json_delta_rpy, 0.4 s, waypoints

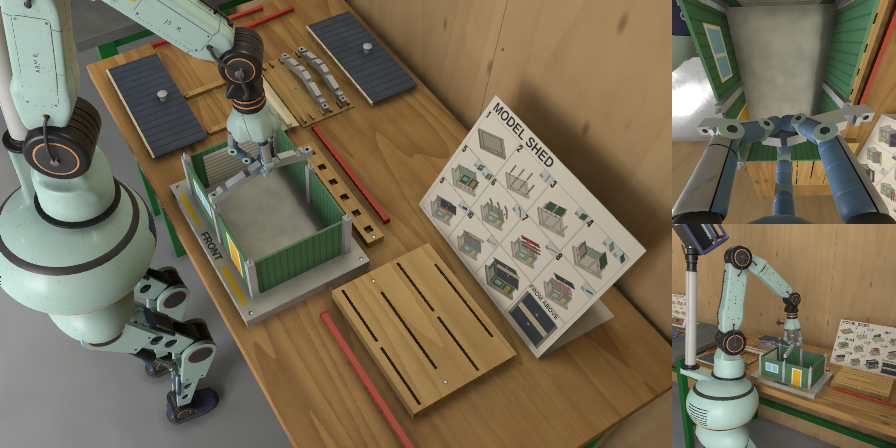R 287 -172 186, 1 -7 -100, 86 -51 4, 8, tips 0 -10 144, 6 -1 145, -16 9 147. Base. Camera -35 -1023 1218, 30 51 -81, 87 -50 0

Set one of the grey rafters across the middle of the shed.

{"arm": {"position": {"x": 0.0, "y": 0.0, "z": -4.0}, "rotation": {"roll": -1.8, "pitch": -0.2, "yaw": -3.0}, "grip": 0.00, "thumb": {"thumb_x": 0.0, "thumb_y": 10.9, "thumb_z": -5.9}, "index": {"index_x": -19.4, "index_y": -6.6, "index_z": -13.6}, "middle": {"middle_x": 22.9, "middle_y": -15.1, "middle_z": -14.0}}, "base": {"forward": 0.0, "left": -0.8, "turn_left": 0.0}}
